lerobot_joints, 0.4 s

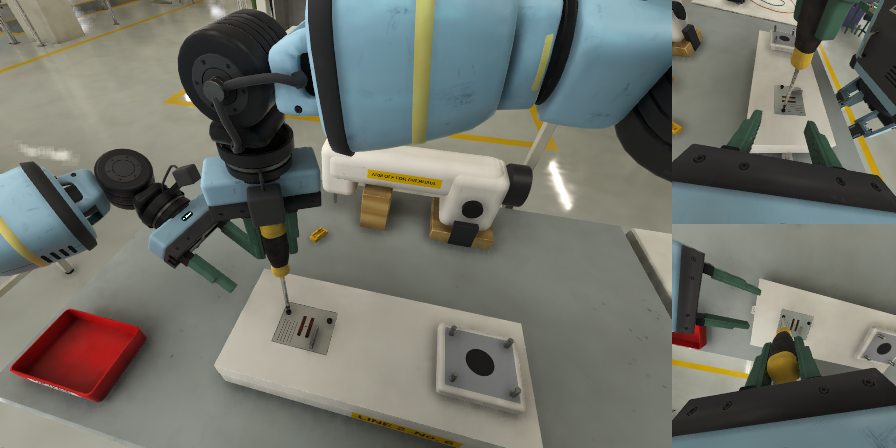R joints 134 -5 -100 82 -65 82 64, 417 109 231, 1 1 -100, 32 -95 0, 29. L joints 83 55 -69 95 132 -75 100, 447 182 138, -28 -80 -53, -95 32 1, 60. Torso joints 456. Base. Head 6 45. Camera 164 8 525, 71 7 -70, 10 -99 0
{"right_j1.pos": 133.7, "right_j2.pos": -5.1, "right_j3.pos": -100.3, "right_j4.pos": 81.6, "right_j5.pos": -65.3, "right_j6.pos": 81.5, "right_j7.pos": 64.4, "right_grip.pos": 26, "left_j1.pos": 83.4, "left_j2.pos": 55.2, "left_j3.pos": -68.9, "left_j4.pos": 94.7, "left_j5.pos": 131.9, "left_j6.pos": -74.9, "left_j7.pos": 99.6, "left_grip.pos": 54, "t1.pos": 456.3, "forward.pos": 0.0, "left.pos": 0.0, "turn_left.pos": 0.0, "pan.pos": 5.8, "tilt.pos": 44.6}

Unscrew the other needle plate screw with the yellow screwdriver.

{"right_j1.pos": 139.2, "right_j2.pos": -7.0, "right_j3.pos": -107.1, "right_j4.pos": 80.8, "right_j5.pos": -57.4, "right_j6.pos": 76.3, "right_j7.pos": 114.7, "right_grip.pos": 0, "left_j1.pos": 83.3, "left_j2.pos": 55.1, "left_j3.pos": -69.0, "left_j4.pos": 94.5, "left_j5.pos": 131.9, "left_j6.pos": -74.8, "left_j7.pos": 99.5, "left_grip.pos": 54, "t1.pos": 457.1, "forward.pos": 0.0, "left.pos": 0.0, "turn_left.pos": 0.0, "pan.pos": 5.8, "tilt.pos": 44.6}
